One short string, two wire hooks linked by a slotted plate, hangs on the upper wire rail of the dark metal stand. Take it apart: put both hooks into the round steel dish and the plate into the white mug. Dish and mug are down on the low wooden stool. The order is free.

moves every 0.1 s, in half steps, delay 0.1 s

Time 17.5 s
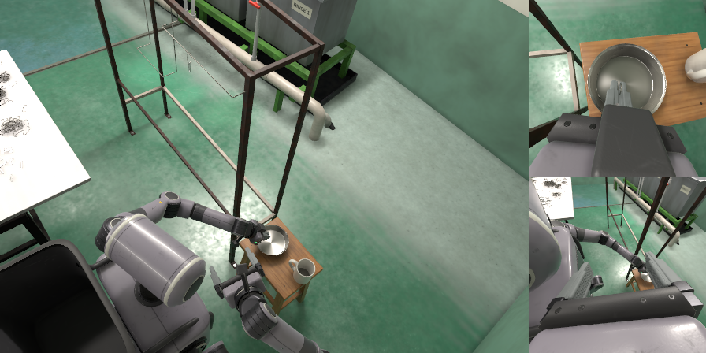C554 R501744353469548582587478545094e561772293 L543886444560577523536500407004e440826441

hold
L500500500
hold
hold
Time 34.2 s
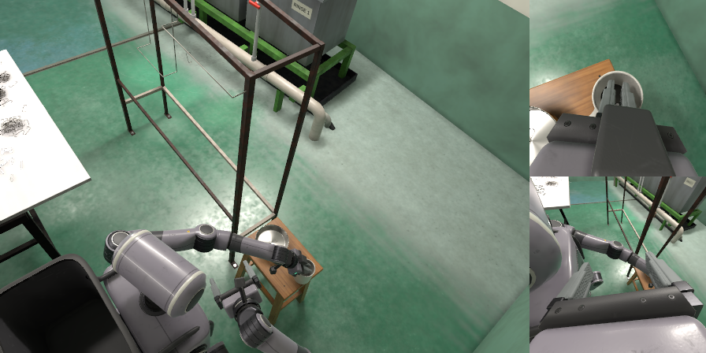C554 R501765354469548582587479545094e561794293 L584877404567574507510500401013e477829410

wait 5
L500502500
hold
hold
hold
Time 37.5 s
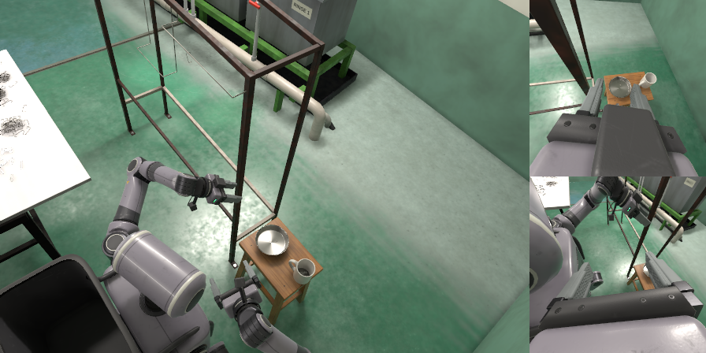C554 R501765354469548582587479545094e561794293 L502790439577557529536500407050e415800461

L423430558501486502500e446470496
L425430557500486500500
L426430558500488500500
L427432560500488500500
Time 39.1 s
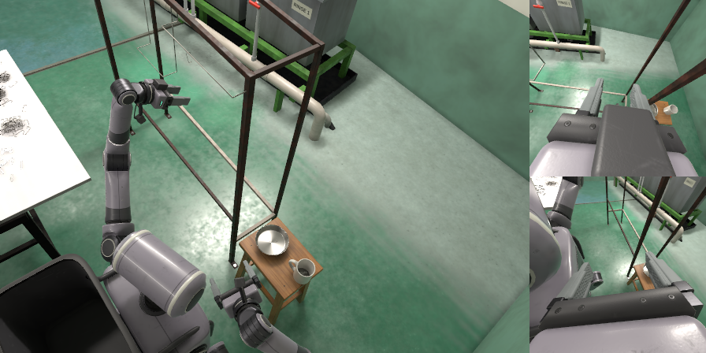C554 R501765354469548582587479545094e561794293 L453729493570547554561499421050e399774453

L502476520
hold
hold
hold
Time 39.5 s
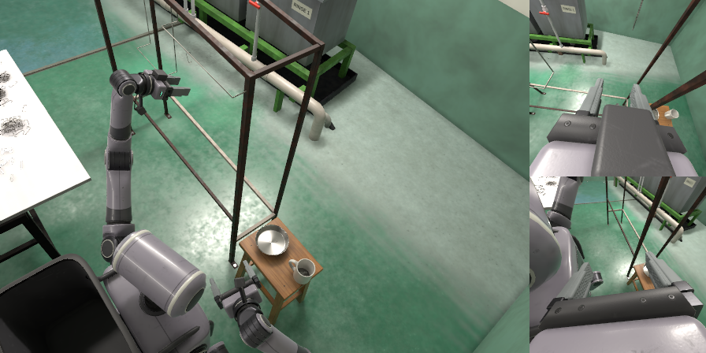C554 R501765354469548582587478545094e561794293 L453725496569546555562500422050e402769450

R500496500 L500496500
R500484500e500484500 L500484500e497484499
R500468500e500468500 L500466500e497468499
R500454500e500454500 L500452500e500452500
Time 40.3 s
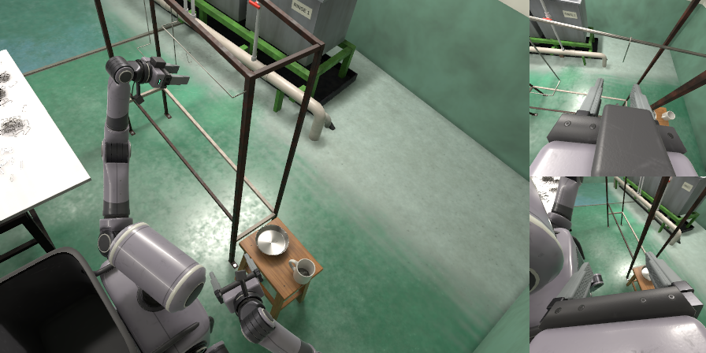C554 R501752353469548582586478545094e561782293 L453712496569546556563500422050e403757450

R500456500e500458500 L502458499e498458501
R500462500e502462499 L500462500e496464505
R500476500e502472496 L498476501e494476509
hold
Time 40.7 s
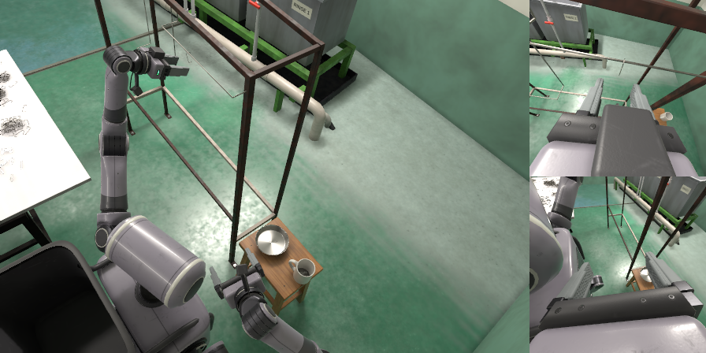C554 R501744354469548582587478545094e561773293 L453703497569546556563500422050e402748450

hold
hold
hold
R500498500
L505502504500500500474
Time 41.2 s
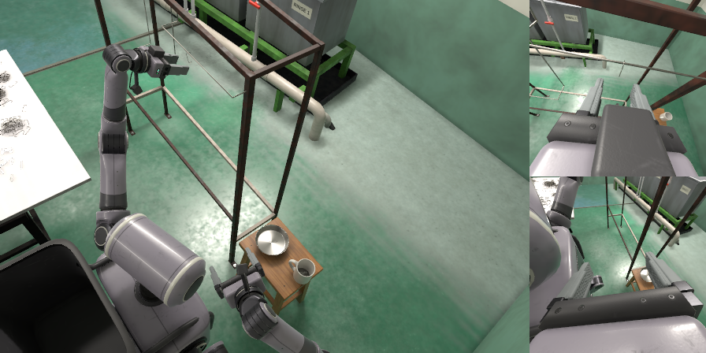C554 R501744353469548582587478545094e561772293 L453703497569546556563500422050e402747451

L516508513
L526512521
L529510521
L526504521
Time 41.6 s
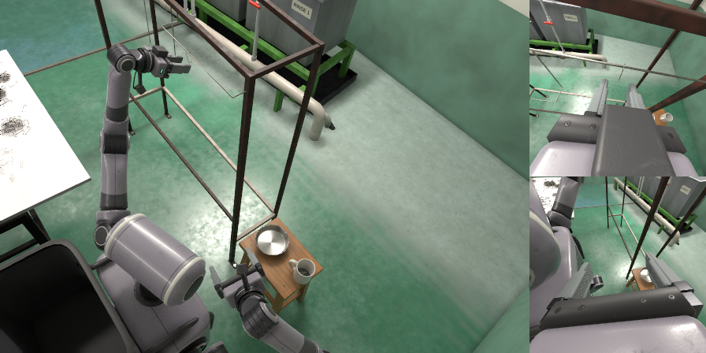C554 R501744353469548582587479545094e561772293 L456704499569546556563500422024e403748451

L526502521
L521500517
L511500509
hold
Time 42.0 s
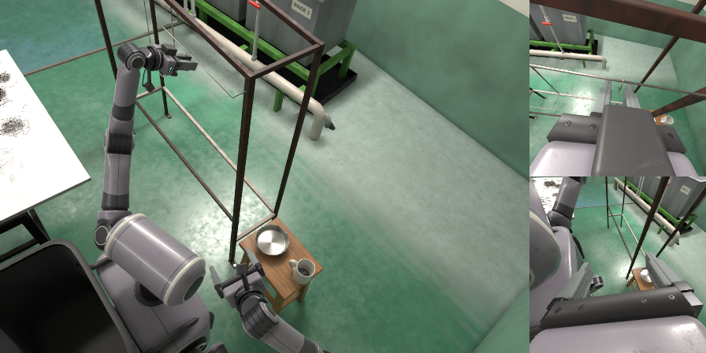C554 R501744353469548582587479545094e561772293 L461705503569546556563500422024e407747451

hold
L499500498500500500476
hold
L500500500
hold
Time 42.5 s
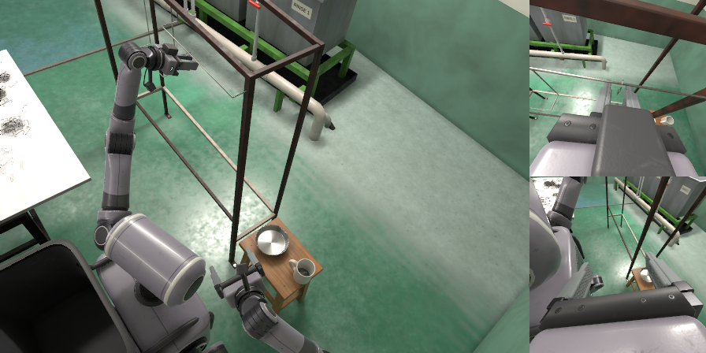C554 R501744353469548582587478545094e561772293 L461705503569546556563500422024e407747451

hold
hold
L500498500
L500492500
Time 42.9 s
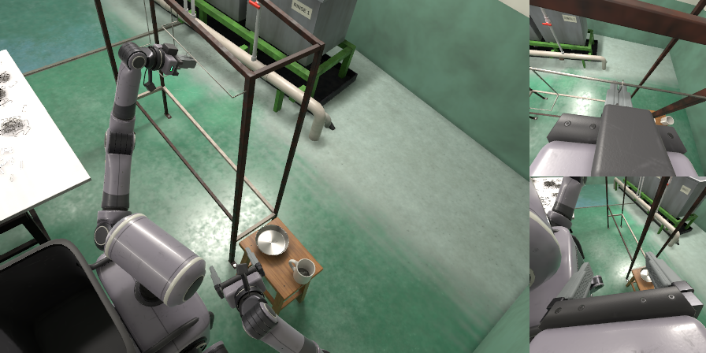C554 R501744353469548582587478545094e561772293 L461705503569546556563500422004e407747451

L500486500
L499484498
L498488497
L491492494
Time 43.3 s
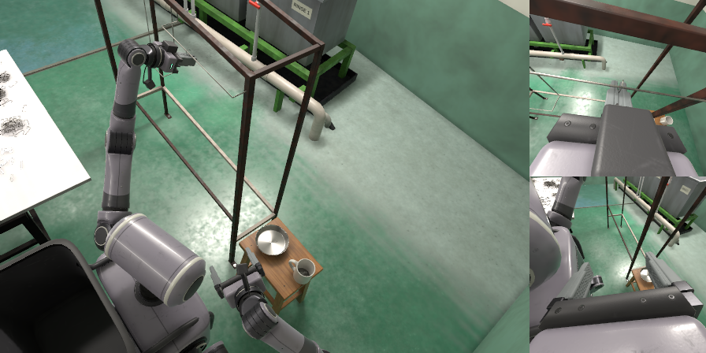C554 R501744353469548582587479545094e561772293 L461702503569546555562500422004e408744449

L484494487
L474496479
L467500474
L462506470
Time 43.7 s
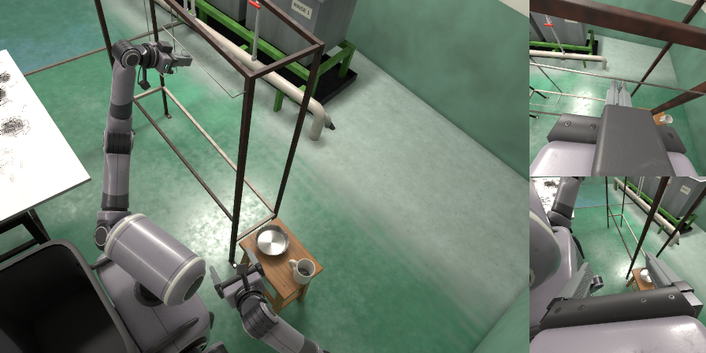C554 R501744353469548582587479545094e561772293 L457701500569546556563500422004e407744449

L467508474500500500500
L481506484
hold
hold
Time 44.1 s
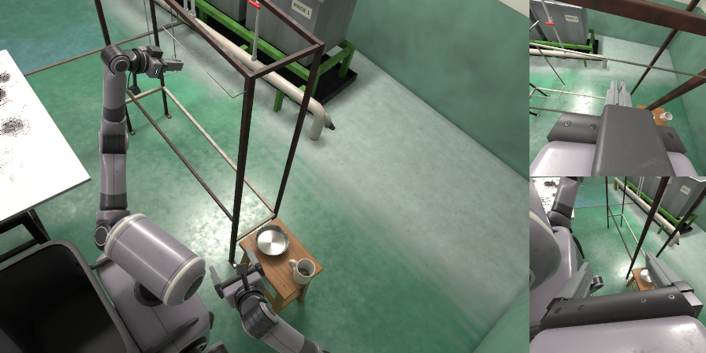C554 R501743353469548582587479545094e561772293 L452703495569545556563500422004e402747451

hold
L501520487
L505546472498502501500e472542519
L509570457496504505500e460554520
L517586447495506506500
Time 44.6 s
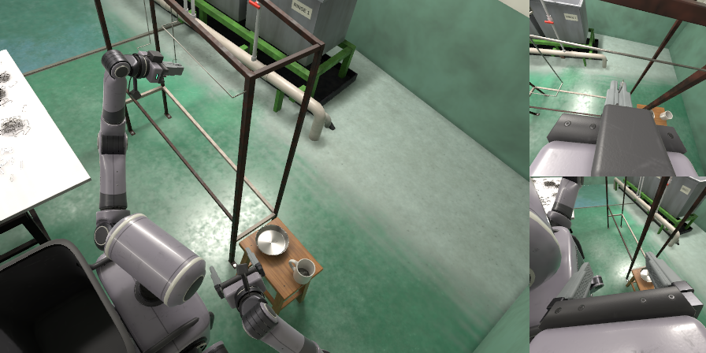C554 R501744353469548582587479545094e561772293 L452707493569546556563500422004e399752453

L526594439493506507500
L533596436491508508500
L539594434491510511500
L545592435492510510500
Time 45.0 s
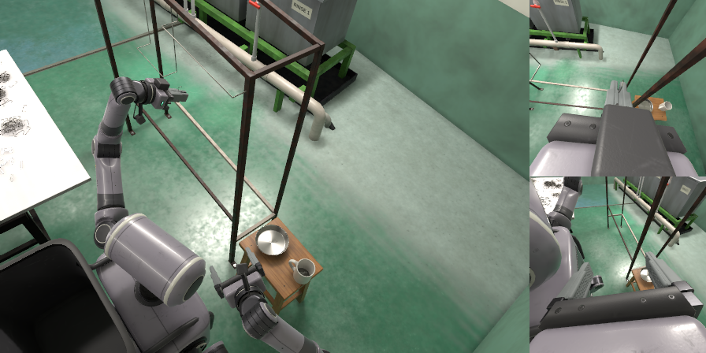C554 R501743353469548582587479545094e561772293 L457725481569551551560500420004e392764456

L550590439495512506500
L553590439496514505500
L556588440497514502500
L557588441498514501500
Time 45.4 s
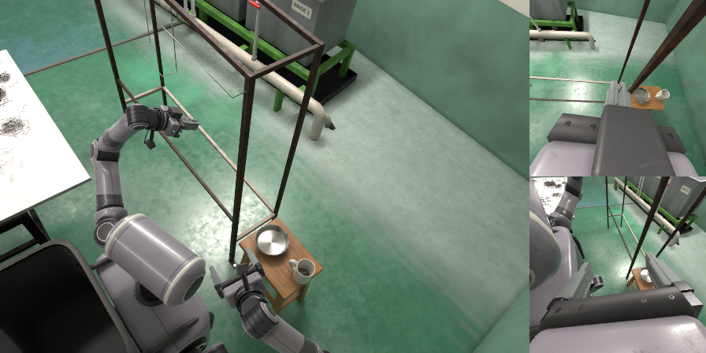C554 R501743353469548582587479545094e561772293 L467744468570556544553501415004e389772457

L559588445498516501500e488524501
L558588447498516501500
L557586449500516500500
L558590450500516500500
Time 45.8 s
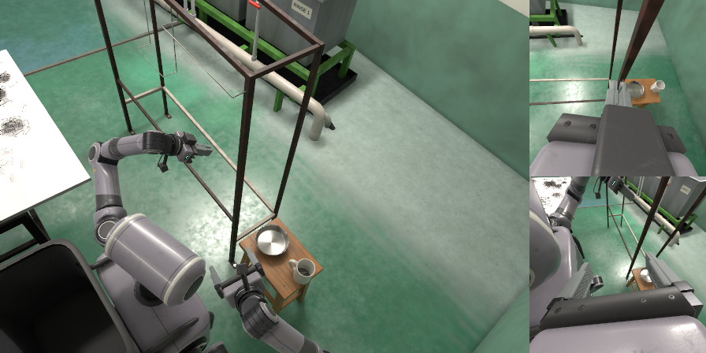C554 R501743353469548582587478545094e561772293 L479762456573557536544500410004e387777457

L557590453500516500500
L557592456500516500500
L555594460500514500500
L555596460500512500500
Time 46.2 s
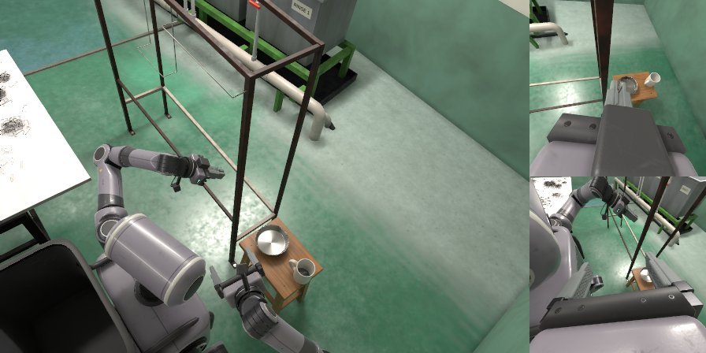C554 R501744353469548582587478545094e561772293 L491781446577558528534500406004e391782459

L553596464500510500500e536532507
L551600465500510500500e535534505
L550600470500510500500
L548602471500508500500
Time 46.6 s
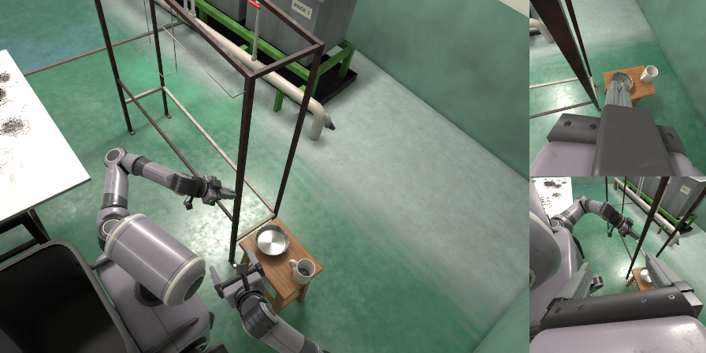C554 R501744353469548582587479545094e561772293 L502802439579558522527500404004e398789460

L547604477
L546604478498502501500
L545606484498500504500
L544608486499498506500
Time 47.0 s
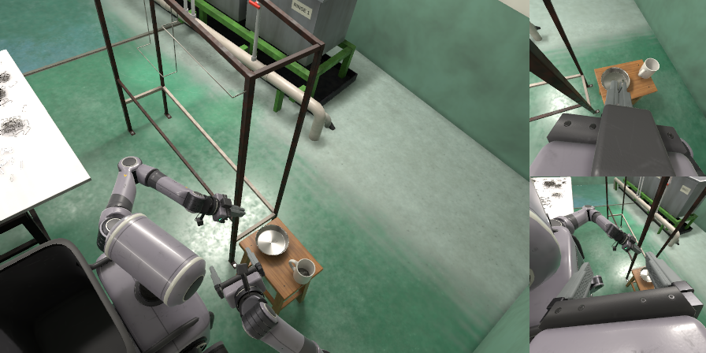C554 R501744353469548582587478545094e561772293 L512823433579558519523500403004e407801459

L544608489500496507500e551550482
L544608489498494508500e554546480
L543606495498490511500
L545606498498488511500
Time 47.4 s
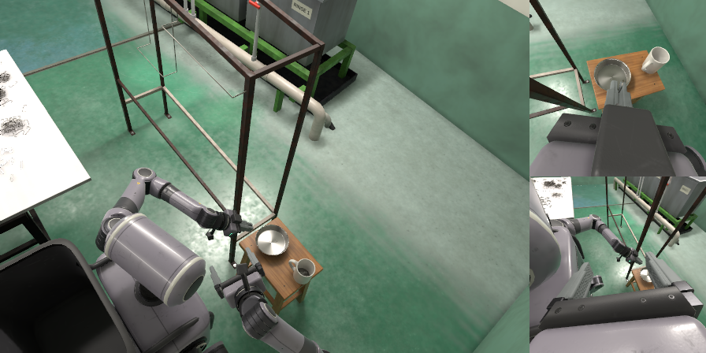C554 R501744353469548582587478545094e561772293 L522846430576562520525500403004e417812456

L544600501497488509500
L541590503497488507500
L532570504498490504500
L524550503499492503500
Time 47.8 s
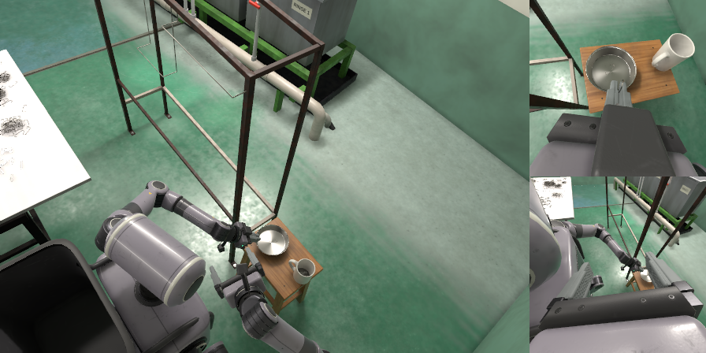C554 R501743353469548582587479545094e561772293 L531866430570567524533500406004e428822448

L514526503e518506490
hold
hold
hold
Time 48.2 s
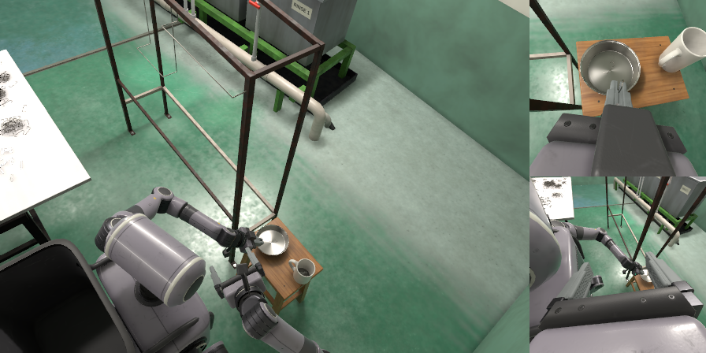C554 R501744353469548582587479545094e561772293 L534873430568568527536500407004e432825445

hold
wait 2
L501500502
hold
hold
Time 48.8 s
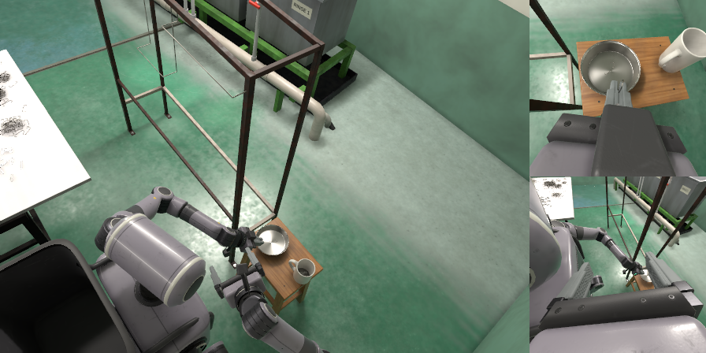C554 R501743353469548582587478545094e561772293 L534873430568568527536500407004e432825446

L500498500
hold
L508506504499500503500
L523520508497500509500
L536534514495500513500
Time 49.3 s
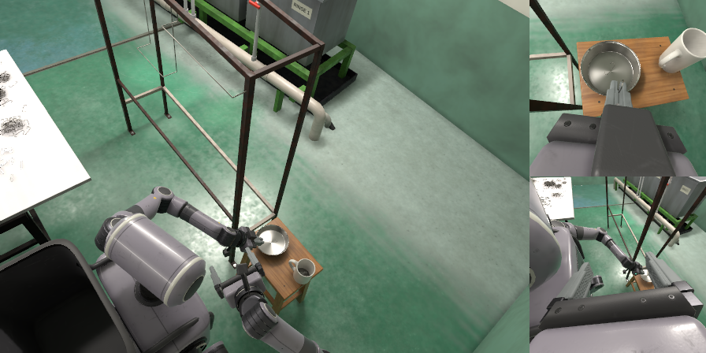C554 R501743353469548582587478545094e561772293 L535873431568569526536500407004e432824445

L543542516493500515500
L540544516494500512500
L532540512497500507500
L523536508
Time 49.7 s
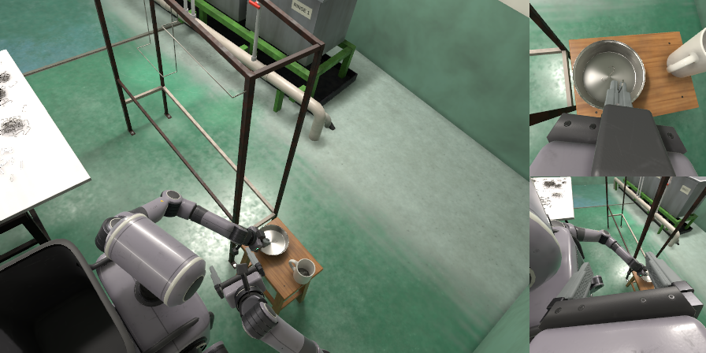C554 R501744353469548582587478545094e561772293 L543881434561576523536499407004e442824441

L517532507
L512522506500500500519
L505510504
L502502499
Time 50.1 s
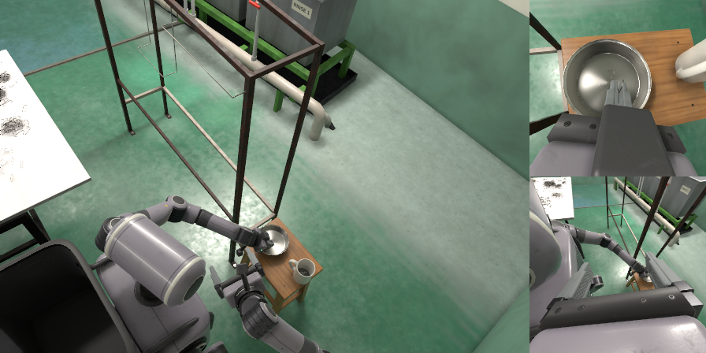C554 R501744353469548582587478545094e561772293 L547888436560577523536500407004e446826437

hold
hold
hold
hold
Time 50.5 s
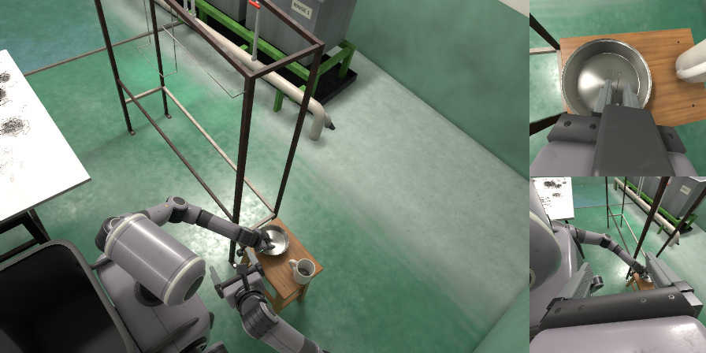C554 R501744353469548582587478545094e561772293 L547888435560577523536500407023e446826437

hold
L491478497
L481454494500500500537e482480527
L469434490
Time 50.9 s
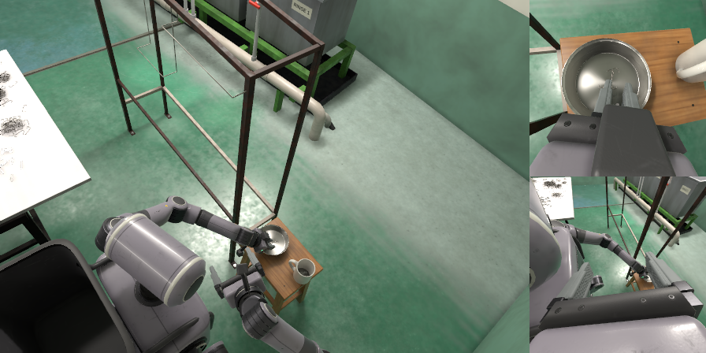C554 R501744353469548582587479545094e561772293 L547887435560577523536500407023e446826437

L456430486
L438430484
L424436485501500497500
L419446485
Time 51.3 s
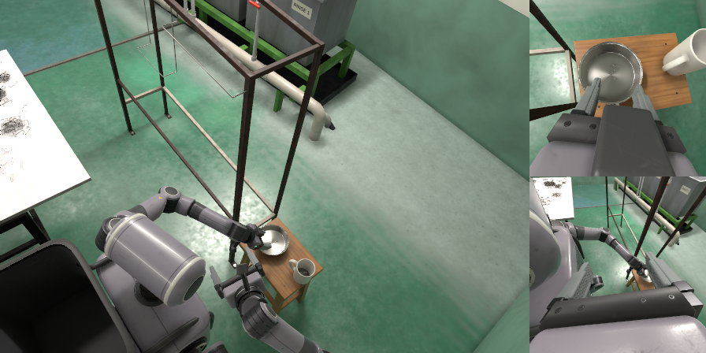C554 R501744353469548582587479545094e561772293 L538873433560576523536500407060e438821445

L422454486501500497500e438482530
L438464487501500497500e453482523
L455474492
L478486496
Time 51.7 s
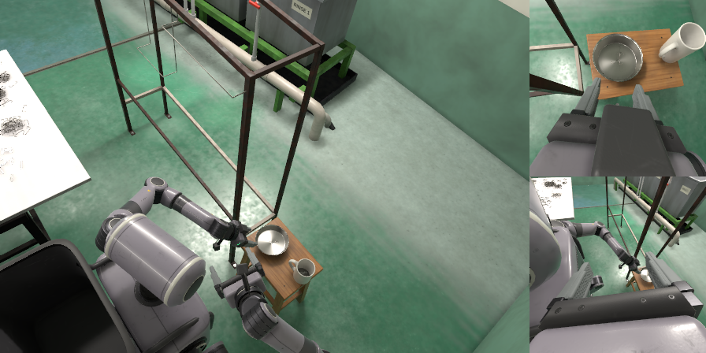C554 R501744353469548582587479545094e561772293 L522863430562575524536500407060e425817452

L492496498
hold
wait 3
L502502499
hold
